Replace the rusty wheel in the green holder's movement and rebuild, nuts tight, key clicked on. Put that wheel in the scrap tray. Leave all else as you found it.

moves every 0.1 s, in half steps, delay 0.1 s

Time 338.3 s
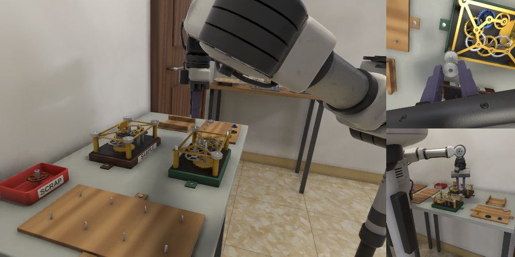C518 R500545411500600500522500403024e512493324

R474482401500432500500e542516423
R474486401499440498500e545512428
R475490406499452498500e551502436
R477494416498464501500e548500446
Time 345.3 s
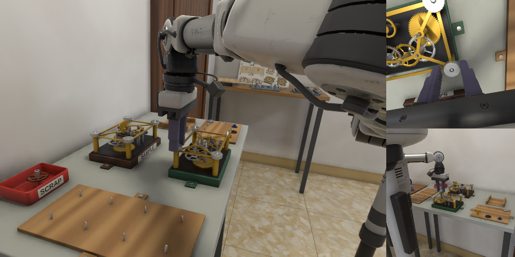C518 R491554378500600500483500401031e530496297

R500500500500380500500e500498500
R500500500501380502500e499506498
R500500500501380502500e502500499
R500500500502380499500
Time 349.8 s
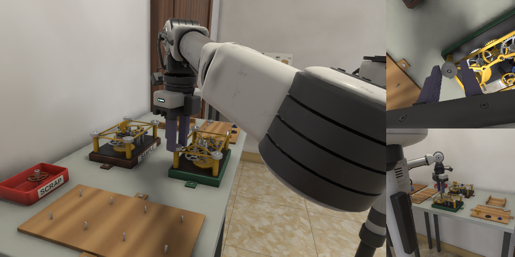C518 R491554378500600500548500588031e525514297

R500498500500380500500
R500500500500380500500
R500500500500380500500
R500500500503380501500
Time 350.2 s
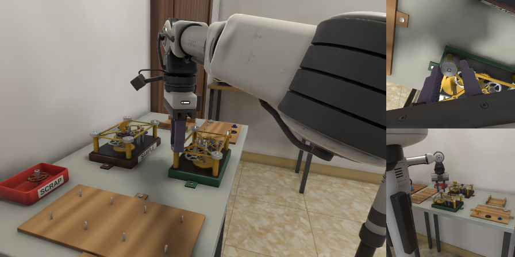C518 R491554378500600500461500592031e527505297

R502500499503378501500
R502500499500378500500
R500500500500380500500e504484502
R498500501500380500500e502496499
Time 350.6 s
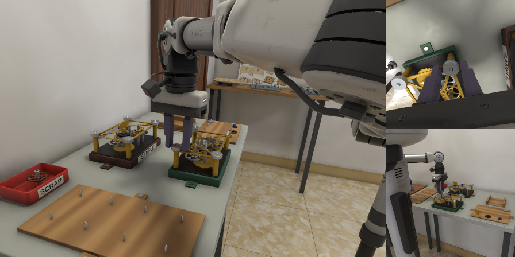C518 R491554378500600500404500527031e530497297

R500500500503380501500e502500499
R500498500501380502500e503496501
R500498500500380500500e498502501
R500500500500380500500e498500501
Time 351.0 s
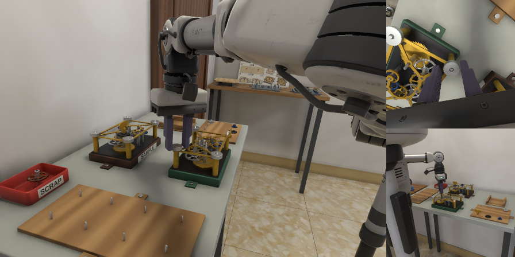C518 R491554378500600500418500442031e530496297

R500500500500380500500e499504498
R500500500501378502500e500502500
R498500501501378502500e503494501
R500500500502380499500e502498499
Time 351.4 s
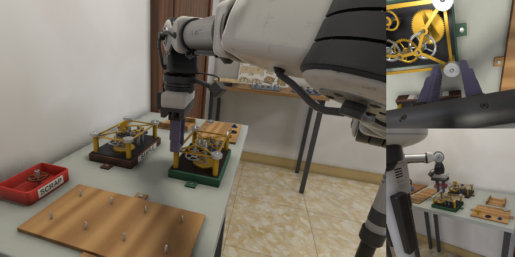C518 R491554378500600500495500400031e530496297

R500500500502380499500e502498499
R500500500500380500500e499504498
R500500500500380500500e500500500
R500500500500380500500e499504498
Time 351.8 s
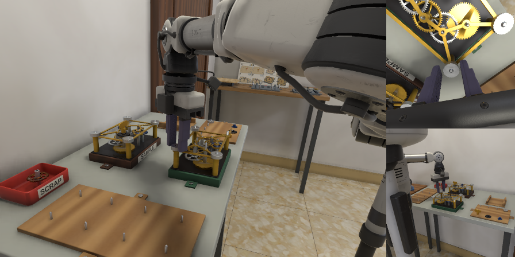C518 R491554378500600500574500433031e530496297

R500500500500386500489
R500500500500428500500
R502500499500474500500
hold
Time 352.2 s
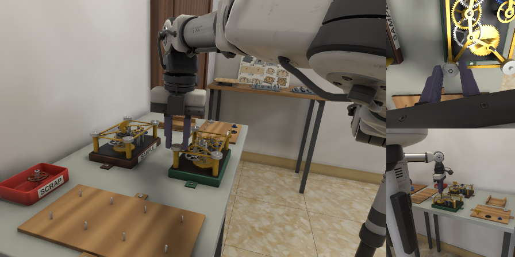C518 R491554378500600500600500492024e531494298

R502502499500508500500
R500502500500550500500e491526497
R500502500499596498495
R500502500499618498500
